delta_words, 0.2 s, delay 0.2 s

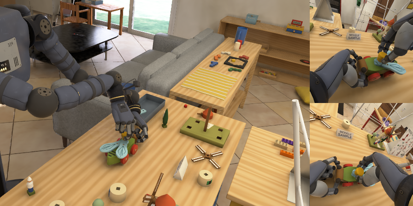R -40 685 955, -1 100 1, 55 1 -83, 25, tips 14 25 124, 25 64 126, 5 65 125, -10 42 56, -22 41 51. L -16 753 1003, -36 60 -71, -89 0 45, 27, tips 15 -19 107, 17 -77 108, 6 -45 63, -10 -43 56, -22 -42 51. Camera 781, 6 49 87, 99 -11 0

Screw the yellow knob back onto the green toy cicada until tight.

R down 1 ccw 38 open 11t500495500i500509500m500508500r500498502l500499502 L near 1 tipaway 0 close 15t501486495i503516495m500501500r500500500l501500500
